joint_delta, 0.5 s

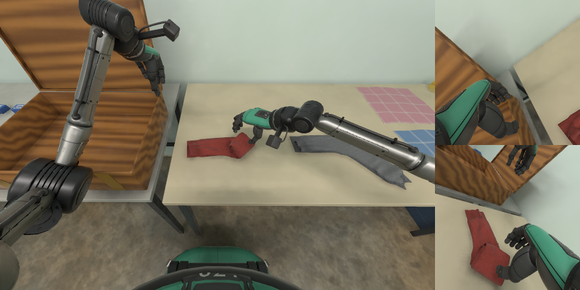R joints 54 56 -63 113 61 -39 5, 505 -92 863, 16 17 -97, 65 73 23, 50, tips 15 15 125, 21 80 125, 4 80 125, -13 81 122, -27 83 109. L joints 53 21 -22 102 21 -103 27, 585 182 1005, 0 0 -100, -100 -6 0, 51, tips 15 -14 124, 21 -79 125, 4 -80 125, -12 -80 121, -27 -82 109. Torso joints 242. Base. Head 0 45. Camera 135 0 1286, 61 0 -79, 0 -100 0

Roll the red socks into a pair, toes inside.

R415537506507428626537501t500499500i500500501m500500501r500500500l500500500 L500500499500500500500500t500500500i500500500m500499500r500500500l500500500 B500500500
